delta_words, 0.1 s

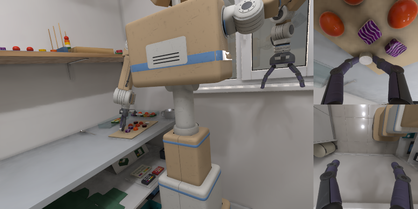R 569 119 775, 0 100 0, -81 0 58, 126, tips 0 -74 146, 0 74 147. L -295 355 1146, -31 95 -7, 38 5 -92, 31, tips 0 24 147, 0 -23 147. Base. Camera 381, -2 18 98, 99 12 0

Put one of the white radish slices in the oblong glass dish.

R right 0 L right 0 close 16t500496498i500507497 B500500500
